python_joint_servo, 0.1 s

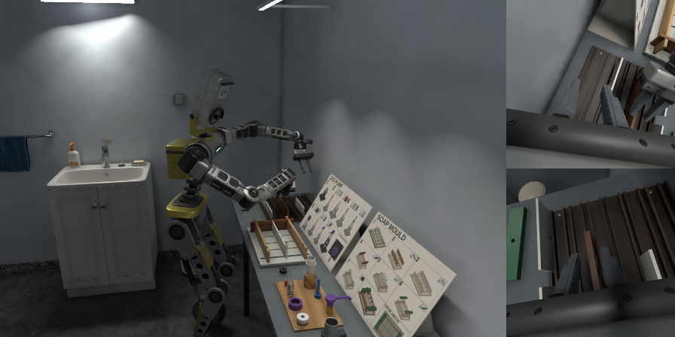R joints 54 -5 -63 67 -102 71 -53, 402 196 883, -23 64 -74, 94 34 0, 30. L joints 94 64 -96 88 -61 56 -44, 537 268 1007, 33 -55 -76, -86 -51 0, 30. Torso joints 420. Base. Camera 572 -1724 1620, -16 94 -29, 99 17 0
right.servo_j([0.942, -0.089, -1.106, 1.176, -1.783, 1.245, -0.919])
right.gripper.move(0.030)
left.servo_j([1.632, 1.118, -1.679, 1.536, -1.071, 0.972, -0.773])
left.gripper.move(0.030)
torso.move(0.420)
base.move(0.000, 0.000, 0.000)

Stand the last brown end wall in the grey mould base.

right.servo_j([0.913, -0.095, -1.122, 1.135, -1.788, 1.212, -0.963])
